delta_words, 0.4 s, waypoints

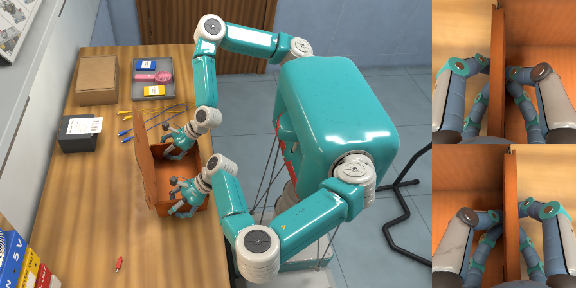R -142 930 772, -67 74 -10, 39 46 80, 14, tips 0 -8 121, 19 0 121, 0 20 121, -10 0 120. L -99 930 554, -65 74 -17, -67 -45 59, 14, tips 0 8 120, 19 0 120, 0 -19 121, -13 0 119. Base. Camera 958, 2 75 66, 100 -3 0

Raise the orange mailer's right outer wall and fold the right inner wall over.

R left 2 down 5 away 1 ccw 1 tipright 1 close 14t500501500i498500500m500499500r501500500 L right 1 down 16 near 2 tipright 1 close 14t500497499i494500498m500508497r503500499 B500500500
